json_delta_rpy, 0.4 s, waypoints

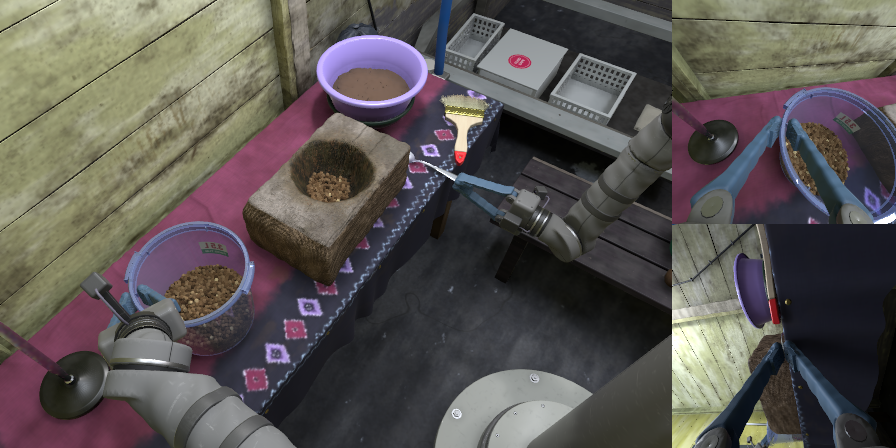R 456 -310 0, 100 -5 8, 8 -1 -100, 0. L 763 298 159, 71 -35 -61, -45 -89 0, 9. Camera 306 434 850, 31 -49 -81, -85 -52 -2

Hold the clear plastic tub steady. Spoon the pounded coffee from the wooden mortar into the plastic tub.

{"right": {"position": {"x": 0.0, "y": 0.1, "z": 0.1}, "grip": 0.31}, "left": {"position": {"x": -0.2, "y": 0.1, "z": -0.1}, "rotation": {"roll": 0.5, "pitch": -0.1, "yaw": 0.0}, "grip": 0.39}}
